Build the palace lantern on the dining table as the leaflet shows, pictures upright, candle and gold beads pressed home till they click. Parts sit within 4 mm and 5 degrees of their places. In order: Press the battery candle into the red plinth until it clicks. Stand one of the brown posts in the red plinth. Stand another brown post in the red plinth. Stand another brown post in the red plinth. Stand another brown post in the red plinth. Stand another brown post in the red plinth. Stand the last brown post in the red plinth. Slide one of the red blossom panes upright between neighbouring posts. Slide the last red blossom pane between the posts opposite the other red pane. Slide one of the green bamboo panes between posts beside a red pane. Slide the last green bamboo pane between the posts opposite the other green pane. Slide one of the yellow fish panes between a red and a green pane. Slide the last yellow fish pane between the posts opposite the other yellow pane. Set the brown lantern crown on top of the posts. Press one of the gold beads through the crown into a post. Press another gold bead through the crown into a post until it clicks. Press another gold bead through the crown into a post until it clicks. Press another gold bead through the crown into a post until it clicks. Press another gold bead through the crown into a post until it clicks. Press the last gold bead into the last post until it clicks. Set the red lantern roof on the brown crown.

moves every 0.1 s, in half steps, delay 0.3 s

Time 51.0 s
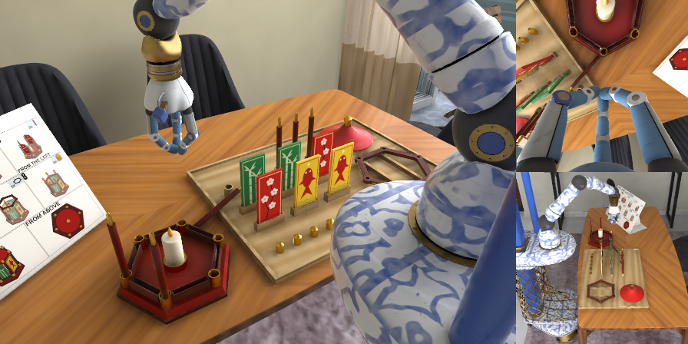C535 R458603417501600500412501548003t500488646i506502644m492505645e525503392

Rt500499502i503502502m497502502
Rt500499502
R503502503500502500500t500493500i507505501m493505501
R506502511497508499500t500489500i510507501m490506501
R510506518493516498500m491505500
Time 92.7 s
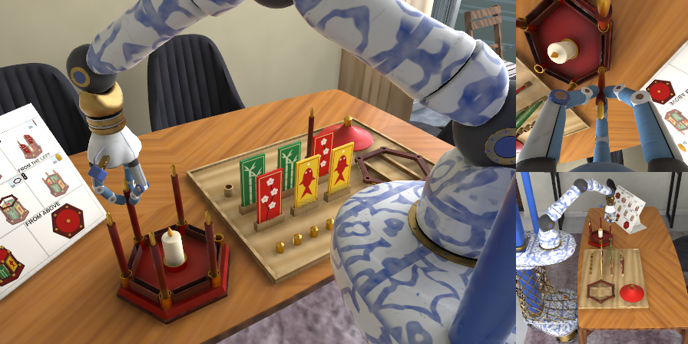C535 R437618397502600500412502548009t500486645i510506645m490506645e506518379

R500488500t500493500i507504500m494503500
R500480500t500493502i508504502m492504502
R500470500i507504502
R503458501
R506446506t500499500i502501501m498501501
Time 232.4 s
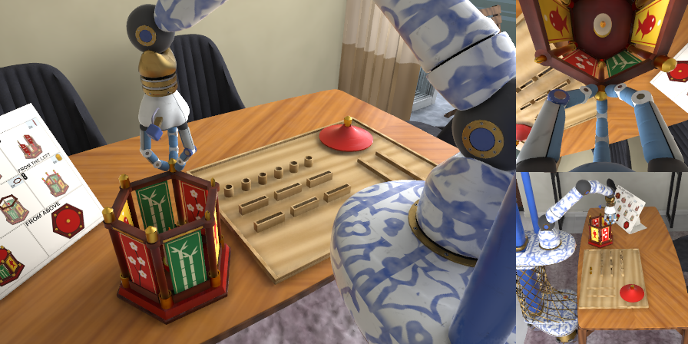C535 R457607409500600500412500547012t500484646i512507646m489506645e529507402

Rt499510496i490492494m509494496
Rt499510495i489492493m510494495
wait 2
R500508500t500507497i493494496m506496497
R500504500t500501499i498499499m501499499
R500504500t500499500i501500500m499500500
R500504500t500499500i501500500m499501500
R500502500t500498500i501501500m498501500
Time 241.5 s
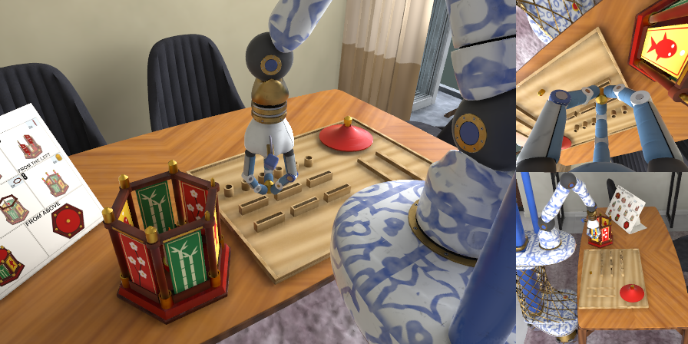C535 R502613398500600501412499548011t500487645i510506645m485507646e554488394

R436462431i490499495m515492492
R440472438
R451488449t499505498i491500497m514493493
R467504465t499504498i493500497m512493493
R483518482t499503499i494501498m511494494
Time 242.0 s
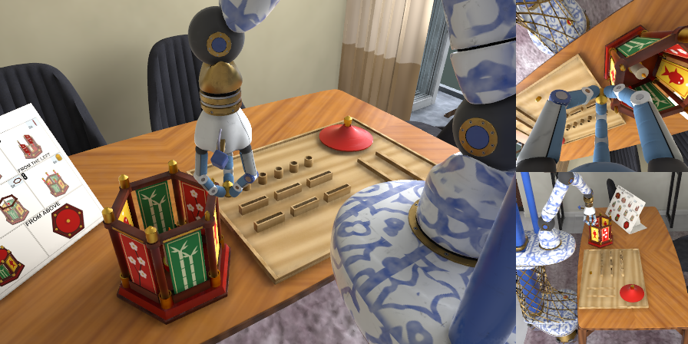C535 R483599378500600501412500548011t500487645i510506645m485507646e546487385

R494520494t499503499m513493493
Rt499503499i494501498m514493493
hold
hold
hold
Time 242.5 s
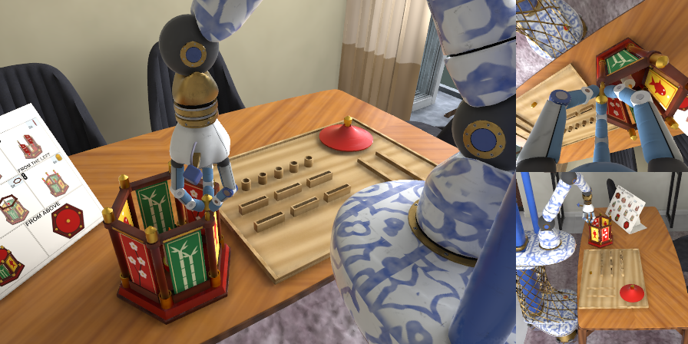C535 R478602373500600500412500548012t500487646i510507645m485508646e540489385

hold
hold
hold
R499502503
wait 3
R499504498
R499508496
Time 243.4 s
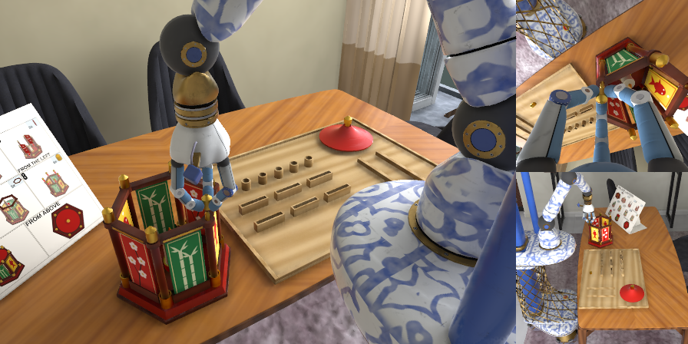C535 R478602373500600500412500548012t500487646i511507646m486508646e540489385

R497510497
R497512499
R500514500
R502514499
R500514500
R500514500
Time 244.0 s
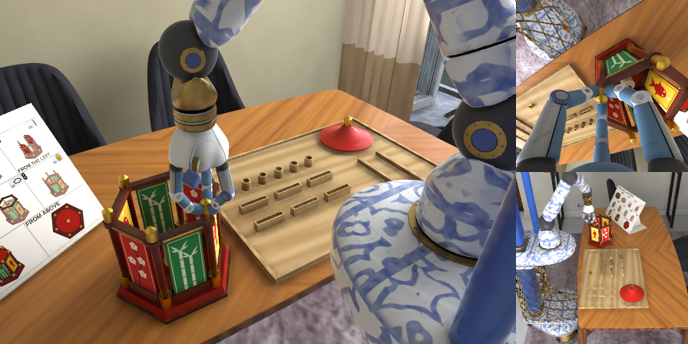C535 R477604373500600500412500548012t500487646i511507646m486508646e539490385

R500514500
R500514500e501504508
R500514500
R500514500
R500514500t499505498i492499497m515493492
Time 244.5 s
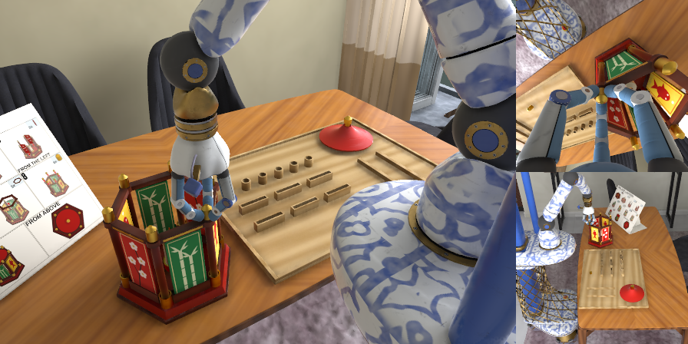C535 R477607372500600500412500548012t500487646i511507645m486508646e537492387

Rt499506497i491499496
Rt499506497i490499496m516493491
Rt499506497
Rt499505498i491498496m515493492
R502508499t500502499i495499498m507496497
R502506499t500499500i500500501m500500501
R501504502t500499500i501501500m499500500
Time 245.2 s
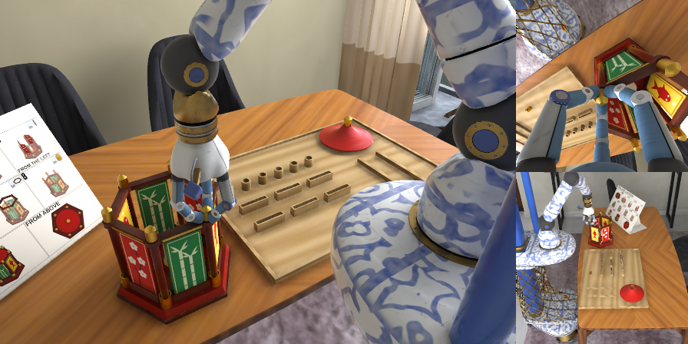C535 R477608372500600501412500548011t500487645i510506645m486508645e536492387

R501502502t500499500i501501500m499501500
Rt500498500i502501500m499501500
R500500500t500497500i503502500m498502500
R500488500t500492501i507504501m495503500
R500474500i507504501
R505462502t500495501m498501501
R510452509
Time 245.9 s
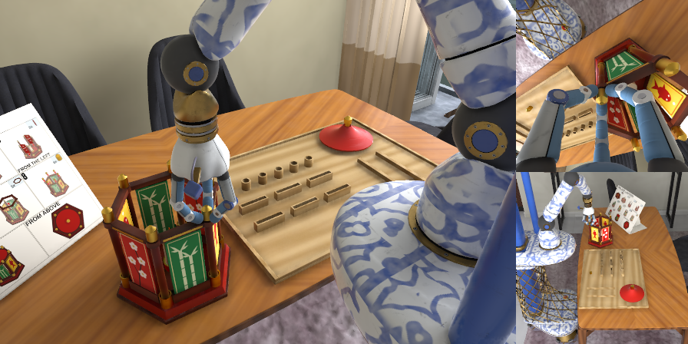C535 R477607373500600500412500548019t500483645i514508645m483510646e537492387

R521460524t500499500
R537480540t500499500
R551504554
R559524566i501500500
R563538571
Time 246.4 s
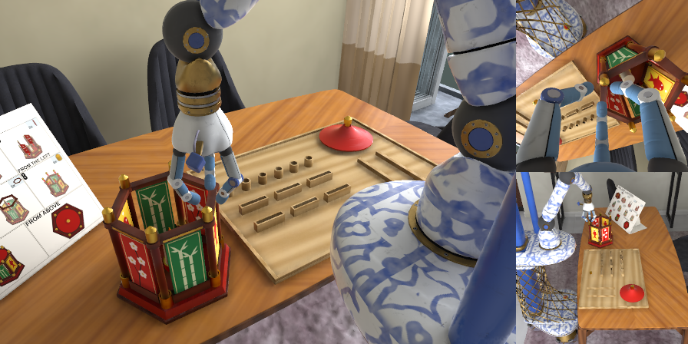C535 R481596376500600501412499548031t500477646i520512647m480512647e547486384

R565546571e534500524
R568546568
R570546567m500501500
R570546562
R572548560
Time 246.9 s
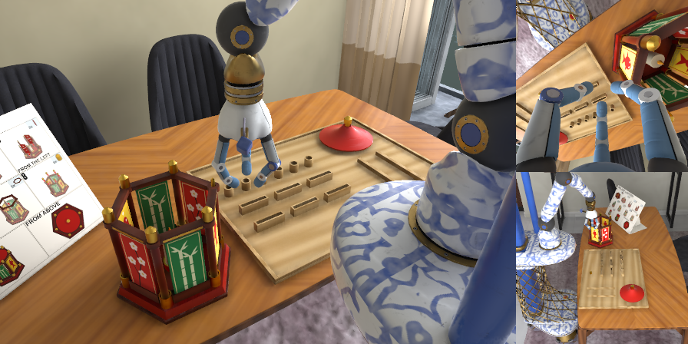C535 R497604394499600500412500548031t500476646i521512647m480511647e556485389

R575548557
R579548551
R583546543
R587546538
R588548533
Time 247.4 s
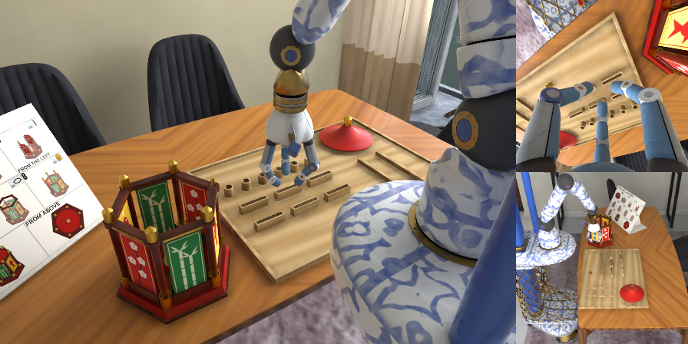C535 R517616410499600500412500548032t500476646i521512647m480512647e563488397

R587548531e530514526
R584550530e529518528
R584554530501500497500
R574552525
R558548522
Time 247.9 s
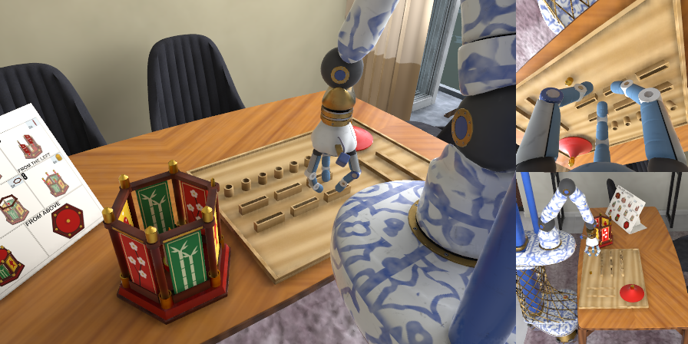C535 R541629419499600500412499548032t500476646i521512647m480512647e570493406

R539542516
R522536509
R510524503
hold
R502504499
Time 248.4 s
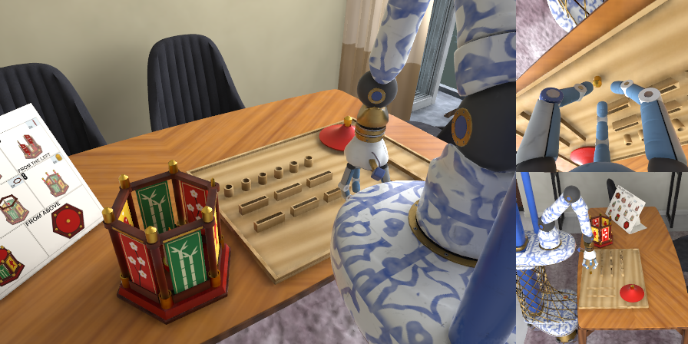C535 R556640425500600499412500548032t500476646i521512647m480512647e570499413

hold
hold
hold
hold
R499506498
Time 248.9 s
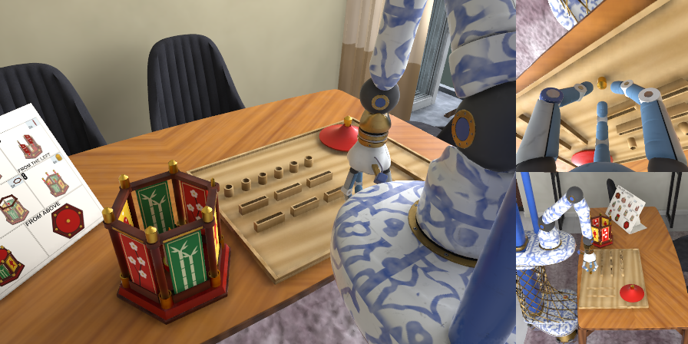C535 R558643425500600500412500548032t500476646i521512647m480512647e567501414

R499506496
R499506496
hold
hold
R499508498
R499522498
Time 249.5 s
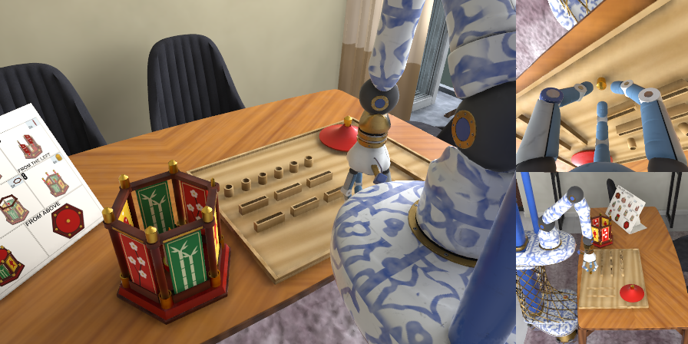C535 R558643425500600500412500548032t500476646i521512647m480512647e566501414

R499536498
R499536498
R500530500
R500518500
hold
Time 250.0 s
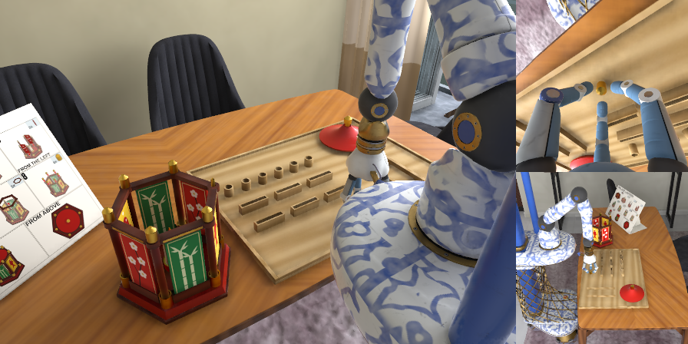C535 R558648425500600500412500548032t500476646i521512647m480512647e559504416

hold
hold
hold
R501506497t500502500i497499500m503498500
Rt500508500i493496500m505497500
R499506498t500510500i491495500m505497500
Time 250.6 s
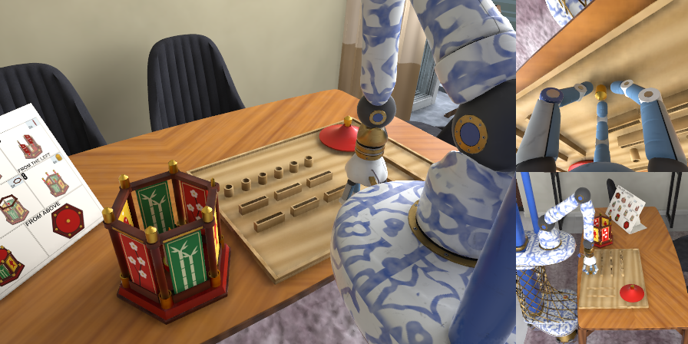C535 R558650425500600500412500548032t500476646i521512647m480512647e552508417

Rt500505500i495498500m505497500
Rt500504500i496498500m505497500
Rt500503499i496498498m505497498
R502502499t500506497i492495495m508495495
Rt500507496i490494494m509494494
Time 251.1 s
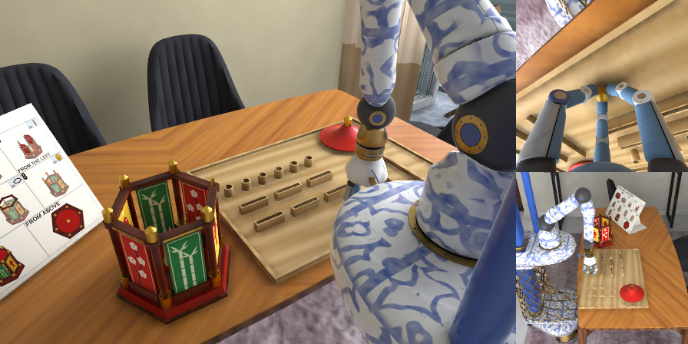C535 R558651425501600500412500548016t500485647i514508647m485509647e551508417

R499502498
Rm509495495
hold
hold
R499486496
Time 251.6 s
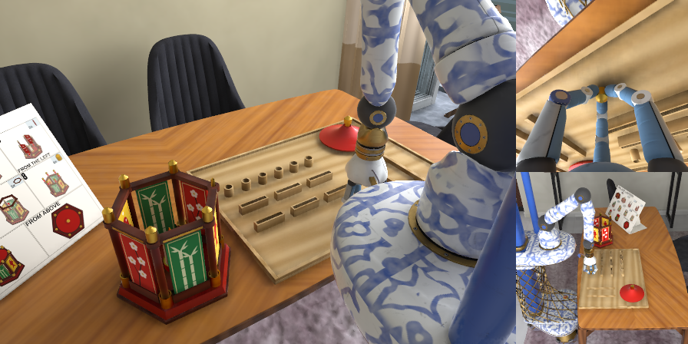C535 R558650425500600500412500548013t500486646i512507646m487508646e551508417

R492466494
R472450486
R450442479t500508496i490495494m510494494
R433438472t500509496i488494494m511493494e560454458
R423442467m512493493
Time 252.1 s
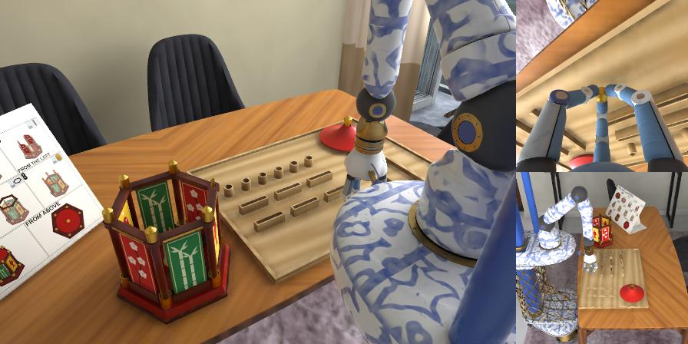C535 R556645425501600500412500548013t500486646i512507646m487508646e557504415

R419446467
R412448467
R412448465t500509495
R410450466
R410452466
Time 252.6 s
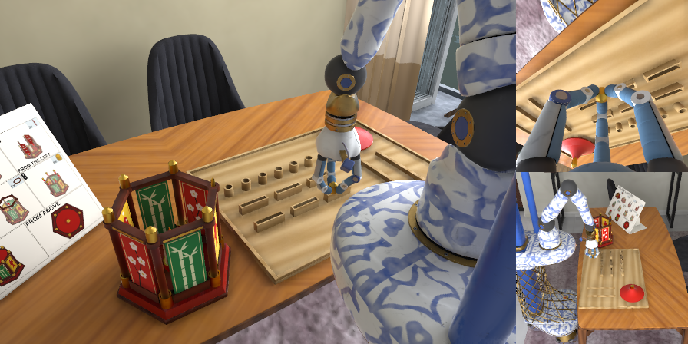C535 R534626417501600501412500548012t500486646i511507646m487508646e566491402

R408452466
R408452466e486494484
R408454466
R410456466
R408456466
